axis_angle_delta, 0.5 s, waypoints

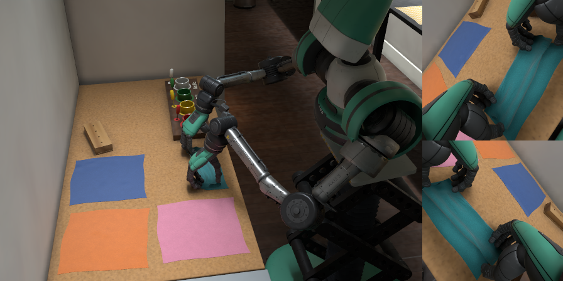R 455 -215 822, -24 -8 -97, 91 34 -25, 41, tips 15 18 124, 21 74 125, 4 75 125, -13 76 122, -27 78 109. L 454 -36 822, -25 10 -96, -91 33 27, 40, tips 15 -19 125, 21 -72 125, 4 -75 125, -13 -76 122, -28 -78 109. Base. Camera 603 1130 1763, -11 -82 -56, -99 14 -1

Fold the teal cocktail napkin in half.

right position: 0.9 -0.1 -0.3; rotation: -0.72 0.69 0.00 0.7; gripper: 4.6; thumb: 0.0 0.0 0.0; index: -0.1 0.5 0.1; middle: 0.0 0.5 0.1; ring: 0.0 0.0 0.0; little: 0.0 0.0 0.0
left position: 0.8 0.1 -0.2; rotation: 0.70 0.50 0.50 0.2; gripper: 4.4; thumb: 0.0 0.0 0.0; index: 0.0 -0.7 0.1; middle: 0.0 -0.1 0.0; ring: 0.0 0.0 -0.1; little: 0.0 0.0 0.0
base: 0.0 0.0 0.0
